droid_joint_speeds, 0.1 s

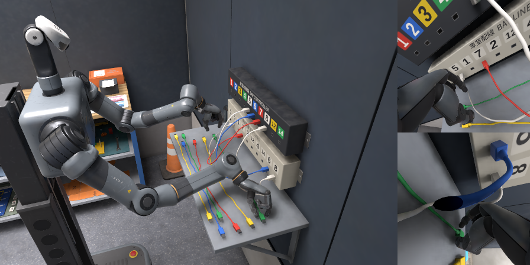R joints 33 13 -25 59 -34 -78 46, 673 -310 20, -10 -60 -79, 91 -38 18, 10, tips 17 28 123, 25 65 125, 6 44 75, -13 41 67. L joints 31 16 -25 98 -1 -92 47, 638 145 138, 3 2 -100, -96 -27 -3, 27, tips 17 -16 124, 26 -75 125, 6 -44 75, -13 -40 66. Torso joints 707. Base. Camera 275 -961 870, 21 81 -55, 96 -28 -4

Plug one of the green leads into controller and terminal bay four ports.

[0.00, 0.00, 0.00, 0.00, 0.00, 0.00, 0.00, 0.90, 0.000, 0.000, 0.000, 0.000, 0.000, 0.000, 0.000, 0.000, 0.000, 0.000, 0.000, 0.000, 0.08, 0.31, -0.18, -0.16, -0.26, -0.10, -0.29, 0.84, -0.010, -0.026, 0.000, 0.000, 0.000, 0.000, 0.000, 0.000, 0.000, 0.000, 0.000, 0.000, 0.000, 0.000, 0.000, 0.00]
